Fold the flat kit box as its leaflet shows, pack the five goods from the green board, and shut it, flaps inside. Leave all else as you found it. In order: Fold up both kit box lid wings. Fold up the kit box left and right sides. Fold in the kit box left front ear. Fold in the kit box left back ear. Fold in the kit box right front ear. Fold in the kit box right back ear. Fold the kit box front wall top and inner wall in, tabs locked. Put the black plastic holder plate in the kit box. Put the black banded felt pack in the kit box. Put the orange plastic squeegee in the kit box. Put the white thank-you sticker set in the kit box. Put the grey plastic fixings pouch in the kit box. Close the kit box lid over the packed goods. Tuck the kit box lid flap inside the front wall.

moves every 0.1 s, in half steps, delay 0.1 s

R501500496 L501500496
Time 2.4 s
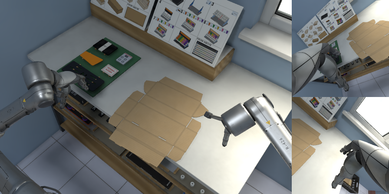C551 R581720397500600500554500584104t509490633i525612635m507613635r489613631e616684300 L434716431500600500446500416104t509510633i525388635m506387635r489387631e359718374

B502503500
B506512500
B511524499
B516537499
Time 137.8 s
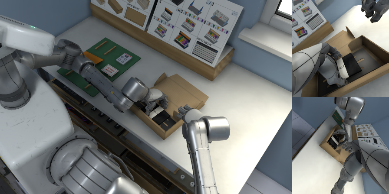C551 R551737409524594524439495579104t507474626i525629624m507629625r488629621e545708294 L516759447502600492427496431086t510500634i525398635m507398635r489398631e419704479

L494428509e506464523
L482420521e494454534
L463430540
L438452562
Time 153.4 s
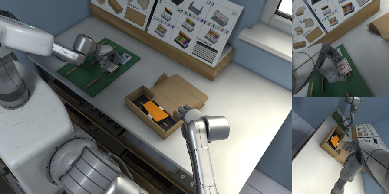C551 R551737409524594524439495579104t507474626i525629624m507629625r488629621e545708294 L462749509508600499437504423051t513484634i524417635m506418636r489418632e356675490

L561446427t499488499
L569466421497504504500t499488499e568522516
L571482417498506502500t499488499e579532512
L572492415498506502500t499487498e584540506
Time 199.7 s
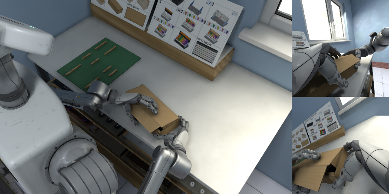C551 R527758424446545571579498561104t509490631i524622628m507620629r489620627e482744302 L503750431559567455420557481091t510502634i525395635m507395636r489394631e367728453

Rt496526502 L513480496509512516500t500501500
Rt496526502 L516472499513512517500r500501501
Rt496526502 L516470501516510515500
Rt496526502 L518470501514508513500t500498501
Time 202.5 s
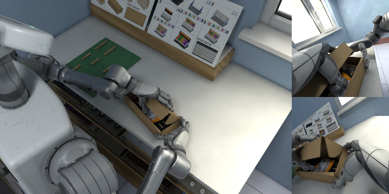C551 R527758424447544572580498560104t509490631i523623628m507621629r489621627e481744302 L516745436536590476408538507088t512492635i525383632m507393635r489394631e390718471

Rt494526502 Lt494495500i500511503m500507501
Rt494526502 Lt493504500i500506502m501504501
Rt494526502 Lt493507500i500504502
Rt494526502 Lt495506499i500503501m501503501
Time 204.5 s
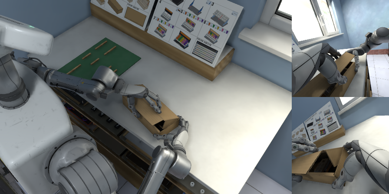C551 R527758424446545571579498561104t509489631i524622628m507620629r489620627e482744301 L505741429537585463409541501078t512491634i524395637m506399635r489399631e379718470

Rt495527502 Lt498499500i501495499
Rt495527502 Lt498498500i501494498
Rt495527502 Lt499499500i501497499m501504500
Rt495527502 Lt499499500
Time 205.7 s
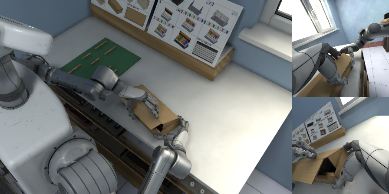C551 R527758424446545571579498561104t509489631i525622628m507620629r489620627e482744301 L503741426527592470405530508090t510501634i525393636m507396635r489396631e383716473

Rt495527502 L514498500511506516500m500498500
Rt495527502
Rt495527502i500485505 Li500501500m500501500
Rt495527502
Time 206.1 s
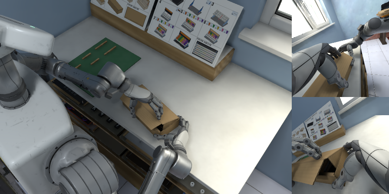C551 R527758424446545571579498562104t509489631i525622628m507620629r489620627e482744301 L504741427519595474403523512093t510503634i525394635m507394635r489395631e389713476

Rt495527502 Li500501501
Rt495527502
Rt496527502
Rt496527502 L502500502498500498500i499501500
Rt496527502 L505500507497498493500
Rt496527502i499485505 L508500514496498487500
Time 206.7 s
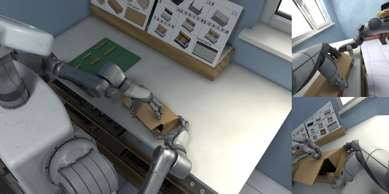C551 R527758424446545571579498562104t509489631i525622628m507620629r489620627e482744301 L505741427521594473404524512092t510503634i525395636m507395635r489395631e389713476

Rt496527502 L509500516496496485500
Rt496527502 L513500517496496485500
Rt496527502 L515500517496496485500i500501500
Rt496527502 L515500517498498487500i501500500
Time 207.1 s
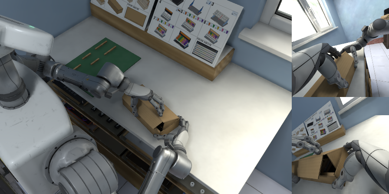C551 R527758424445545571579498562104t509489631i524622628m507620629r489620627e482744301 L507741430530591471406534509093t510504633i524395636m507395635r489395631e385716473

Rt496527502 L516500515
Rt496527502 L516500513502500498500
Rt496527502 L518500511504500501500t500498501
Rt496527502 L517500509508502501500
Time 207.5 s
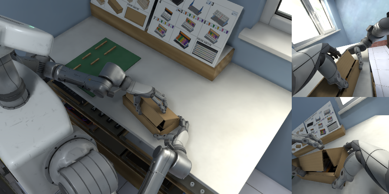C551 R527758424446545571579498561104t509489631i524622628m507620629r489620627e482744302 L511741434534590472408538508093t510504633i525395636m507395635r489395631e387715474

Rt496527502 L515500507510502504500
Rt496527502 L510500504
Rt496527502 L504498501504500501500
Rt496527502 Lt501496500
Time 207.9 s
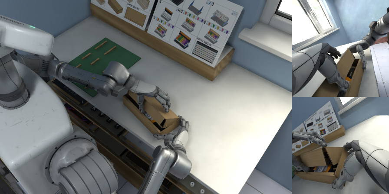C551 R527758424446545571579498561104t509490631i524622628m507620629r489620627e482744302 L514742435532591475407535510093t510505634i525395636m507395635r489395631e390714475

Rt496527502m501494501
Rt496527502i501484505
Rt496527502
Rt496527502m500494501 L498500498502502500500
Rt496527502i500485505 L499504496507502507500
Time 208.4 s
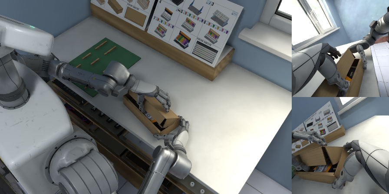C551 R527758424446545571579498561104t509490631i524622628m507620629r489620627e482744302 L514742435532592476407535510092t510503633i525395636m507395635r489395631e390714475

Rt496527502 L501508492514504515500
Rt496527502 L504508490519504518500t500497501
Rt496527502 L502508488523504518500
Rt496527502 L498508487522502516500
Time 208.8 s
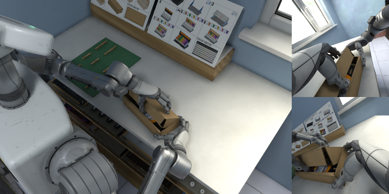C551 R527758424446545571579498561104t509490631i524622628m507620629r489620627e482744302 L514743435523596485404525514094t510503634i525392635m507395635r489395631e397712476

Rt496527502 L496508485520502516500
Rt496527502 L494508487516502515500i500503500e535484510
Rt496527502 L491508484511502516500
Rt495527502 L485508483503502517500
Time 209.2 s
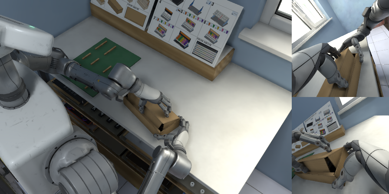C551 R527758424446545571579498561104t509490631i524622628m507620629r489620627e482744302 L513745433514599497403514517092t510502634i524394635m507395635r489395631e403710477

Rt495527502 L481508479497502520500t500499500i502503501
Rt495527502 L477506480492502521500t500502499
Rt496527502 L477506480490502521500i501502501
Rt496527502 L482508485493502519500t500502500
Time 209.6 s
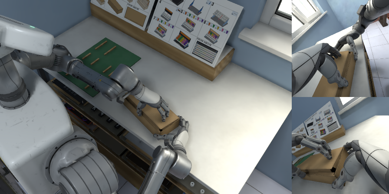C551 R527758424446545571579498561104t509489631i524622628m507620629r489620627e482744301 L509746429501600494402502518092t510501634i525395635m506392635r489395631e407708479

Rt496527502 L490508490495502515500m501505501
Rt496527502 L493510493498502512500
Rt496527502 Li500499500m502508502
Rt496527502 Lm503509503
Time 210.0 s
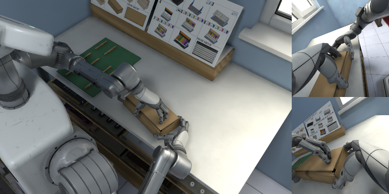C551 R527758424446545571579499561104t509489631i524622628m507620629r489620627e482744301 L507746428495600492402496518093t510503634i525397636m504390634r489395631e409706480

Rt496527502 Lm503510503
Rt496527502 Li499499500m504511503
Rt496527502 Lm504512502
Rt496522502i500488504m500495501r500494502 Lm504513502
Rt498508501i500496502m500498500r500498501
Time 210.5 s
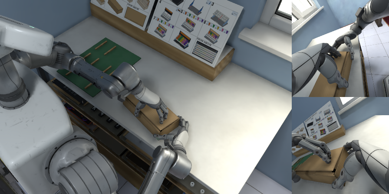C551 R526758424446545571579498561104t509489631i524622628m507620629r489620627e482744301 L507746428496600492402497518093t510503634i525395636m507392635r489395631e409706479

Rt500499500i500501500m500501500r500501500 Lm502511502
Lm501509501
Rt500500499i500499499m500501499r500501499 Lm500505500
Ri500500499 Lm499503500
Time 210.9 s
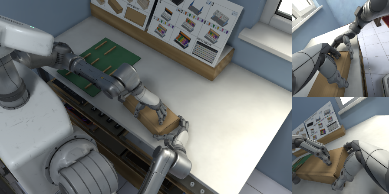C551 R527758424446545571579498562104t508486630i524624627m507621629r489621627e482744301 L507747427494599492402495519089t510503634i525395636m509400636r489395631e409706479

Rt500499499i500502498m500503498r500503497 Lm499502500
Rt499491497i500508494m500507495r500508494 Lm499500500
Rt498483494i501510493m500510494r500508494 Lm498500500
Rt498487495i501507495r500507495 Lm498499500
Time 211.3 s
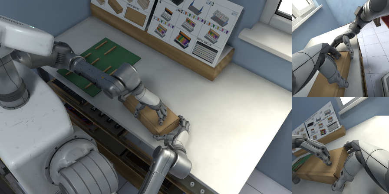C551 R527758424446545571579498562104t508480628i524629623m507627625r489627622e482744301 L507747427493599492402495519089t510503634i525395636m508400636r489395631e409706479

Ri501502499m499503499r500504497 L498502500500500502500m498498500
Rt500498498i500499501
R500498498i500498502 Lm498498500
R513494482 Lm499497500
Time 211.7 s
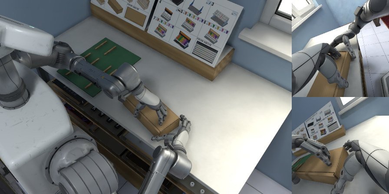C551 R527758424446545571579498562104t507475626i525633620m506632622r489632619e482744301 L507747427493599491402495519090t510503634i525395636m507398636r489395631e409706480

R529488462 Lm499497500
R542478446 Lm499496500
R549470441
R533476459 Lm499495500
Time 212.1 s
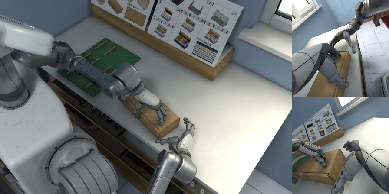C551 R533755416446545571579498562104t507476626i525632622m506632622r489633618e489741293 L507747427493599491402494519091t510503634i525395636m506397635r489395631e409706480

hold
L498502502
R498500500 Lm500495500
hold
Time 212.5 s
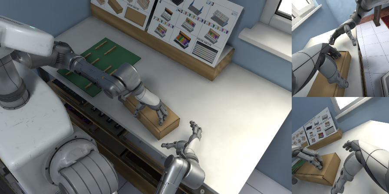C551 R536753413446545571579498562104t507476626i525632622m506632622r489633618e490740291 L507747427493599491402494519091t510503634i525395636m506396635r489395631e409706480

hold
hold
Lm500496500
hold
R498500500
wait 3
R510480479 L490466510t499503500i500497500m500493501r500496500
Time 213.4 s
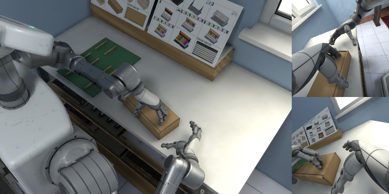C551 R536753413446545571579498562104t507476626i525632622m506632622r489633618e490740291 L507747427493599491402494519092t510503634i525395636m506394635r489395631e409706480

R521462459 L481430525r500497500
R520458455493494495500 L473422550498494498500t499505499i500495499m500496500r500494500
R512466466488488490500 L468438570497490493500m500500499
R509468473484486487500 L463450583495486491500t499506498i500494498m500497498r500494499
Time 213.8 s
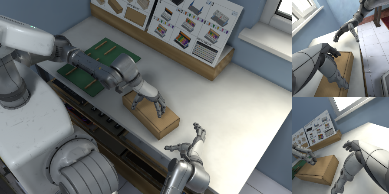C551 R540747405445548568577498564104t507476626i525632622m506632622r489633618e497737284 L503735434494599491401495516102t509507634i525390635m506388636r489389631e402698486

R506470475482486487500 L463454585495486491500t500502500i500499500m500501500r500499500
R507470473482486487500 L463454583495486491500t500503499i500497499m500497499r500497499
R506472475484486487500 L466456577495488493500t499506497i500495497m500495497r500495497
R503482482489490492500 L479470549497492495500t499505497m500494497
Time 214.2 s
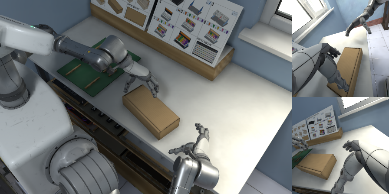C551 R541741400444561556571499571104t507476626i525632622m506632622r489633618e507731279 L496726452502599487400503507104t509511632i525386634m506386634r489385630e387690491

L491488519
Lm500499500
Lr500499500
hold
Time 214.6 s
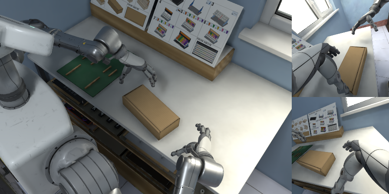C551 R542740398444564552568500573104t507476626i525632622m506632622r489633618e509730279 L495723456503599486400504505104t508516630i525382631m506381632r489381628e384688492

hold
hold
hold
hold
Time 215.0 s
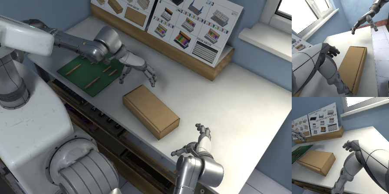C551 R542740398444564552568500573104t507476626i525632622m506632622r489633618e509730279 L494723456503599486400504505104t508516630i525381631m506381632r489380628e384688492

hold
hold
hold
hold
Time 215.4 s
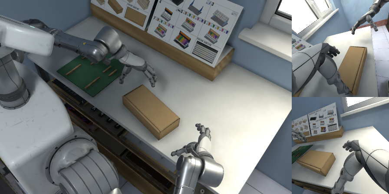C551 R542740398444564552568500573104t507476626i525632622m506632622r489633618e509730279 L494723456503599486400504505104t508516630i525381631m506381632r489380628e384688492

done
